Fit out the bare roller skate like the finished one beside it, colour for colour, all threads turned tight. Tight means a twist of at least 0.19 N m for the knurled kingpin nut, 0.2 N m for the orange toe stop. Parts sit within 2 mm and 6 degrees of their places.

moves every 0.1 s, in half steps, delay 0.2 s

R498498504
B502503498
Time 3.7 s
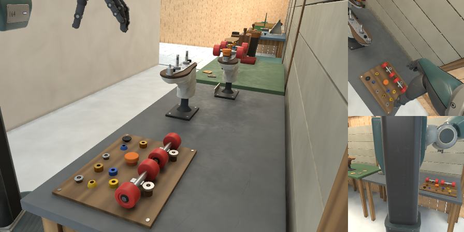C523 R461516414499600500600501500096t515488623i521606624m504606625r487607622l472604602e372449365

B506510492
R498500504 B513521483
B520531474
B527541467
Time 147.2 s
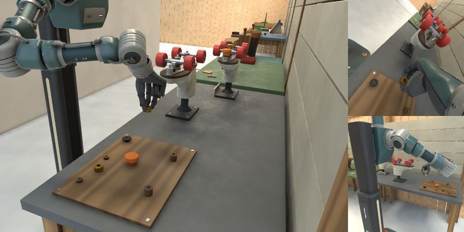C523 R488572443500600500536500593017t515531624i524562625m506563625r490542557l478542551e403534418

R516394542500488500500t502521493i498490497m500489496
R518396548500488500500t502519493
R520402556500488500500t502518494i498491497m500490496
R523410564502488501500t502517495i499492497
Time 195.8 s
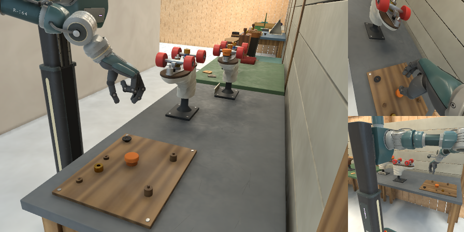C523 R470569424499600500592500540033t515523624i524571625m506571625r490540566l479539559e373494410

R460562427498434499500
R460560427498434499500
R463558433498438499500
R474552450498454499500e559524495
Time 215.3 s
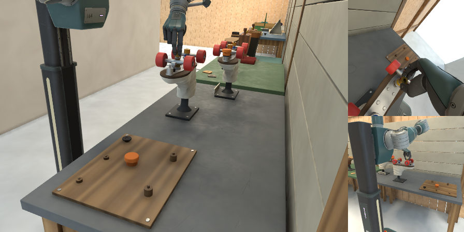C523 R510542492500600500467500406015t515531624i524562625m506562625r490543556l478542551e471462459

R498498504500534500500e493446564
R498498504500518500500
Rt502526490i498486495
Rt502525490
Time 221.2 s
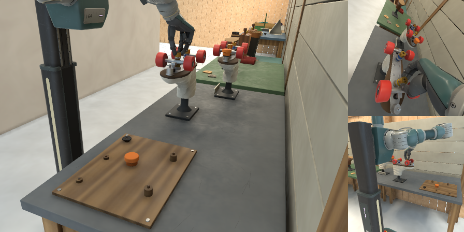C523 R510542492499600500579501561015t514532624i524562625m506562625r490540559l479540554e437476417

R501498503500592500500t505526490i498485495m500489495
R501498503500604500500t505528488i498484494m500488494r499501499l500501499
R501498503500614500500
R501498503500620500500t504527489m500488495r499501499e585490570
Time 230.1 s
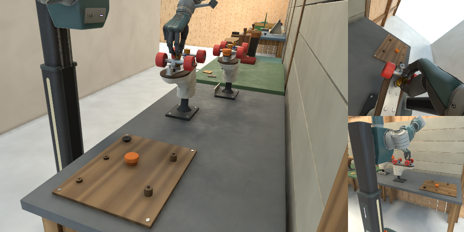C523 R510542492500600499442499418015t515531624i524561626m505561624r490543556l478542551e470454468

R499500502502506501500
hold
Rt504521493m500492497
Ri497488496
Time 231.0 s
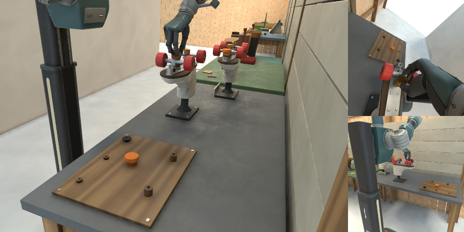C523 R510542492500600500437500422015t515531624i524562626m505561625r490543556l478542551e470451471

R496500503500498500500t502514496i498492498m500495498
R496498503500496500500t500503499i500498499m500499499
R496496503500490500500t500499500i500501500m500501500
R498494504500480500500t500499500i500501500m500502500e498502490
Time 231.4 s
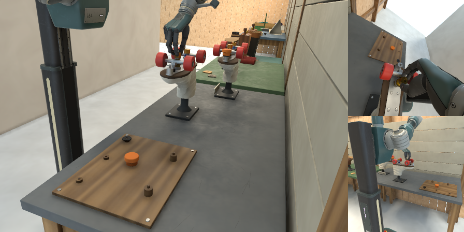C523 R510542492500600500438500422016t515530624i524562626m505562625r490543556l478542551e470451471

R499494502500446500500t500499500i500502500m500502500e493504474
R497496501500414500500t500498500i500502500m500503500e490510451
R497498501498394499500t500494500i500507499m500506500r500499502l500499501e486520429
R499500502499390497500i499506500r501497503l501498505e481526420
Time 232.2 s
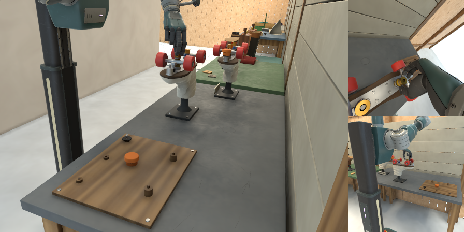C523 R510542492500600500542500409032t515523624i524570626m506570625r490540561l478540555e463455450

R501498503500390500500r500500502l500500502e434502420
R499498502500390500500r500500502
R499498502498392499500r500500502e428512426
R499498502499394497500r500500502l501500501
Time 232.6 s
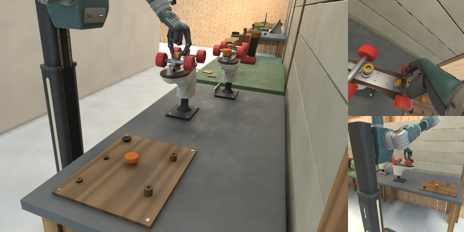C523 R510542492499600500593501464031t515523624i524570626m506570626r490540564l478539559e450456435

R502498501501406498500e445508455
R500500500500422500500
R501500503500430500500
R501498503500434500500
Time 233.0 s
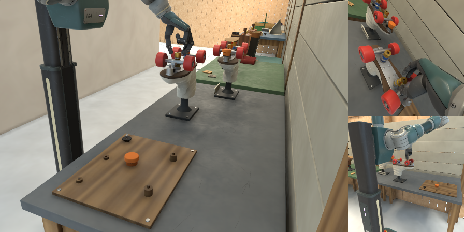C523 R510542491499600499596501529031t515523624i524570626m506570626r490540566l479539560e440457426

R504496502501438498500e489540474
R502498501501442498500e492580460
R498502499500438500500e499608459
R498500499498428499500e511620472
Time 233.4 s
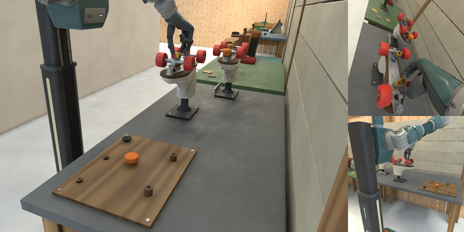C523 R510541492500600500575500566031t515523624i524570626m506570626r490540566l479539560e437464422

R499500502498418499500e521622486
R499500502500420500500
R498500504500428500500
R497502505501444498500
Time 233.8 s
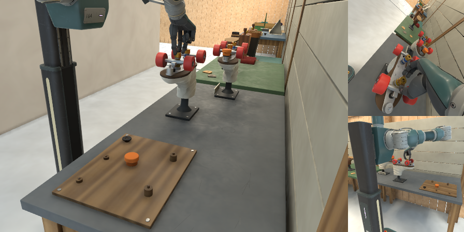C523 R510542491499600500526500597031t515523624i524570626m506570626r490540566l479539560e441486418

R498508504498460499500
R499508502498476499500
R499504502
hold
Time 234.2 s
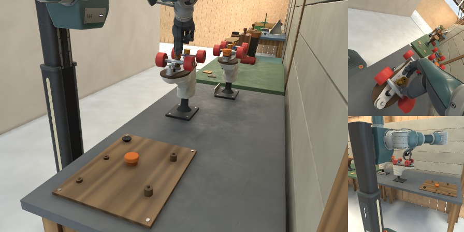C523 R510543491500600500502500600031t515523624i524570626m506570626r490540566l479539560e446490422

hold
hold
Rt500503500i499495500m500496500
R498498504500502500500t500505500i499494500m500494500
R498498504500504500500i500494500
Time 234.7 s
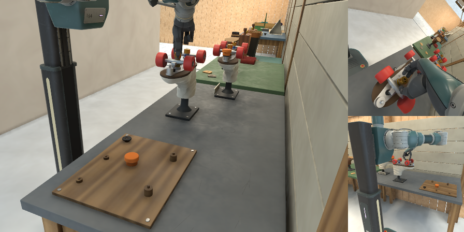C523 R510543491500600500501500600031t515523624i524570626m506570626r490540566l479539560e446490422

R499500502500506500500t500504500i500494500m500494500
R499500502500514500500t500504500m500498499
R499500502500528500500t500504500i500498499m500499499
R500500500500558500500t500506498i499494498m500495498e467474480
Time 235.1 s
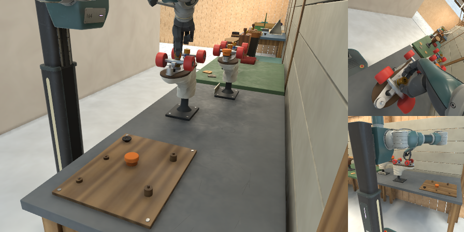C523 R510543492500600500504500600020t515529624i524563626m506564626r490540566l479539560e446490421

R499500502500584500500t502519493i498488496m500488496r500500498l500500498e456450477
R499498502500588500500t503527489i497483494m499484494r500500497
R499498502501580498500t504529488i497482493m499484493l501500497e471444491
R499498502501574498500t505531487i496481493m499483492r500500497
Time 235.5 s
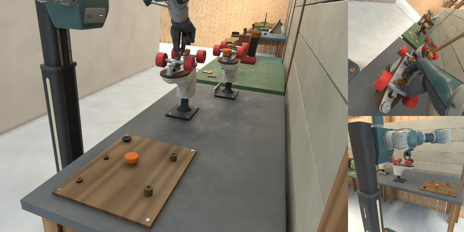C523 R510543492500600500546500589016t515531624i524562626m507562625r490540565l479539559e438482417

R499498502500572500500t505531486r500500497l501501497e494466503
R498498504499572502500t504529488i497483494m499485493e505498503
R499498502500576500500t503525490i498484494m499487494r500500497l500500498
R499498502500584500500t502522492i498486495m500488495l500500498
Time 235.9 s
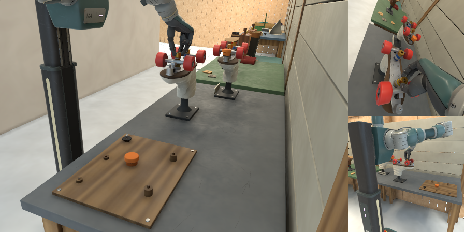C523 R510543492500600500583500555015t516532624i523562626m506561625r490540561l479540556e437475418

R501498503500592500500t502518494i497488496m501491496r500501497l500500498
R501500503500600500500t501516495i497489497m501492497l500501498e562492544
R499500502500606500500t501514495i498490497m500493497l500501498
R499500502500608500500t501514496i498491497m500494498r499501499e579490569
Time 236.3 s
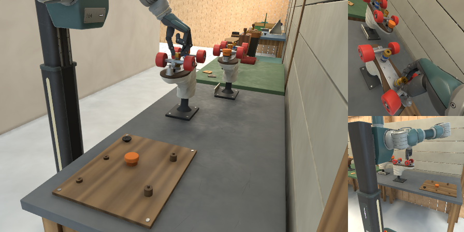C523 R510543492500600500600500500015t515531624i524562626m506561625r490540558l479540553e445476423

R499500502502610501500t501513496l500501499
R499500502500610500500t502516495i498491497m499493497r500501499l500501499e572502574
R498500504499610502500t503519494i498490497r500501499e564480584
R498500504499608502500t503521493i498490496m499492496r500502499e550438594
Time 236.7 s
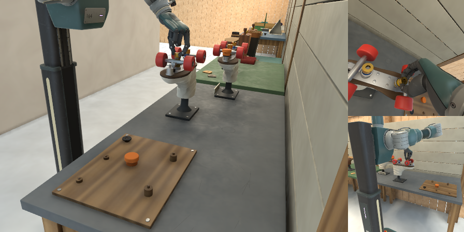C523 R510543492500600501573500432016t515530624i524561626m507561625r490541557l478541552e460475436

R498500504501610503500t503522492i498489496e536434589
R497498501502610501500m500491496
R497500501502608501500t504524492i497487496m500490496e526490554
R496500503499594502500t504524491i497486495m500489495e517474554
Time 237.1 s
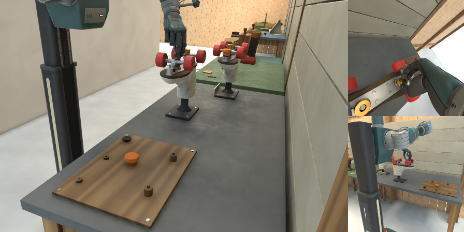C523 R510543492500600500506500400015t514531624i525561625m505561625r490543556l478542551e469466453

R495500504499576502500i497487495e504426582
R498500504500554500500t504522492i497488495m500491496e495420586
R498498504501538498500t504521493i497489496m500492497e491436572
R498498504500522500500t504520493
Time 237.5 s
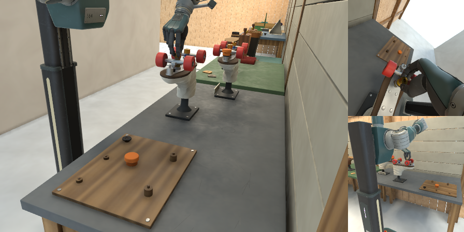C523 R510543491499600500448499415015t514530624i525560625m506561625r490543556l478542551e471455467

Rt504521493e501492516
Rt504520493
hold
hold
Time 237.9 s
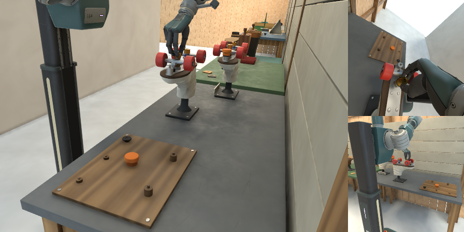C523 R510543491500600499437499423015t514531624i524561625m506562625r490543556l478542551e470451472

Rt503513497i498492498m500494498
R498498504502496501500t501503499i500498499m500499499
R498494504500490500500t500499500i500501500m500501500e499506488
R498492504500480500500t500499500i500501500m500501500e497504485
R497494501500454500500t500498500i499501500m500502500e494506472
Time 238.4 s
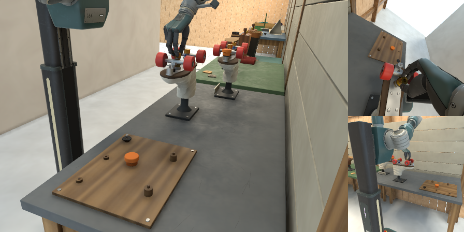C523 R510543492499600500438500421017t514530624i524562626m506562625r490543556l478542551e470451471

R497496501500428500500t500498500i500502500m500502500e490502463
R497498501498412499500t500494500i500507500m500507500r500499502l500499501e489510449
R499498502499408497500t500494500m500506500r500500504l501497503e485520438
R499500502501408498500t501497500r500499504l501498505e482524432
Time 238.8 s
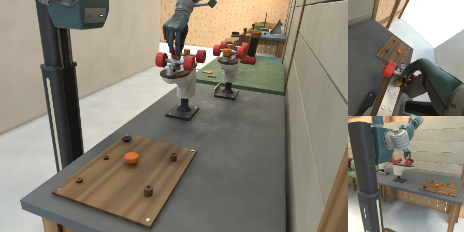C523 R510542492499600500471500404022t514527624i524565626m506565626r490543556l478542551e468452464

R499500502500412500500i499501499r500497504l501499503e478524430
R499498502498422499500r500497504l500500502
R500500504498434499500r500500503l500500502
R500504504499452497500r500501504
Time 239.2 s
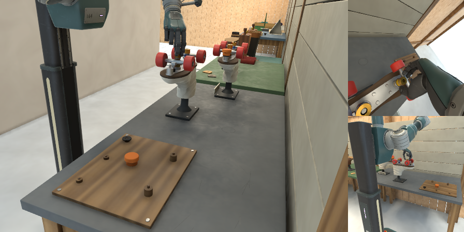C523 R510542491499600500532500405032t515523624i524570625m506570626r490541561l479539555e464456451

R498508504501468498500r500500502
R499506502500484500500r500500502l500500502
Rr500499501
hold
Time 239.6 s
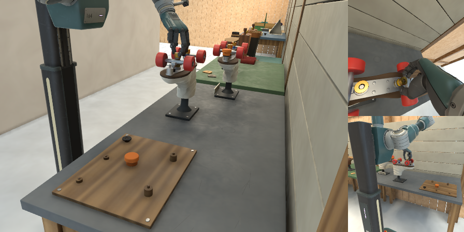C523 R510543492500600500560500420032t515523624i523570625m506570626r490541565l478539557e461456447

Rl501500501
Rl501500501
Rt500505500i500496500m500494499
Rt500510500i500490500m500488499
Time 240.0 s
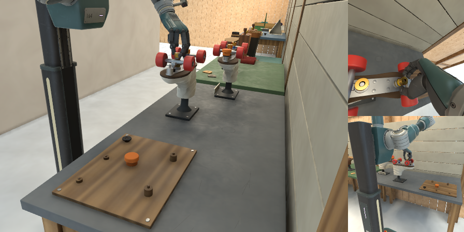C523 R510543492500600500561500421032t515523624i523570625m506570626r490540566l479539559e461456447

R499500502500502500500t500511501i500489501m500488500
Rt500502500i500499500m500499500
R498500504500504500500t502518493i499495497m500494496r500501498l500500499
R498500504500506500500t504534484i498487494m499487492r500500497l500500497
